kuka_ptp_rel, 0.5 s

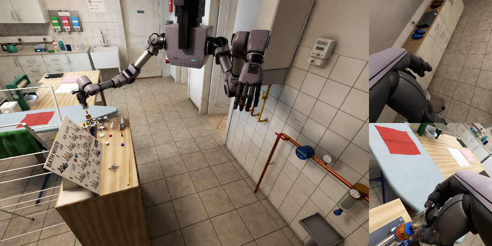R joints 20 36 70 -3 -99 94, 430 -656 198, 0 0 -100, -35 -94 0, 35, tips 15 21 124, 23 70 125, 5 73 126, -12 42 56, -28 40 51. L joints 57 26 95 27 -115 3, 593 425 530, 0 0 -100, -100 0 0, 96, tips 15 12 123, 26 -105 124, 5 -106 125, -16 -106 122, -40 -102 103. Torso joints 765. Base. Camera 1238 430 831, -78 -28 -57, -35 93 3

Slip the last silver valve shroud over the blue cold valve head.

R: PTP_REL {A1 3.55, A2 -2.84, A3 -8.26, A4 -4.93, A5 2.80, A6 -2.24}
R: GRIP(20.4)
